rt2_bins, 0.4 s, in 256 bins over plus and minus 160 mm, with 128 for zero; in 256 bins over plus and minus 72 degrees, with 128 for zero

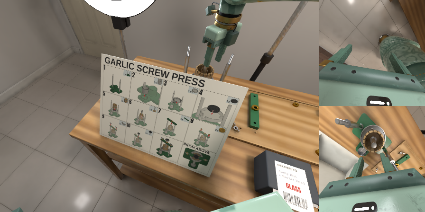R 561 -309 1007, 1 0 -100, 35 -94 0, 48. L 193 363 656, 0 0 -100, 0 -100 0, 110. Base. Camera 167 -17 1303, 61 -14 -78, -23 -97 0

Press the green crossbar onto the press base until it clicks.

0 78 104 103 128 129 99 143 128 128 128 128 128 128 0 128 128 128
